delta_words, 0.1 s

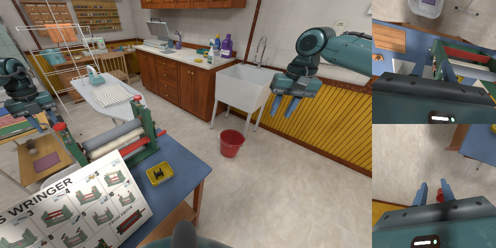R 316 271 405, -1 100 0, -97 -1 26, 34. L -515 343 422, 0 100 -1, 71 1 71, 40. Base. Camera 623, 0 62 79, 100 0 0

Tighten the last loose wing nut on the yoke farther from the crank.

R right 0 L right 15 away 13 tipaway 0 open 1 B500500500
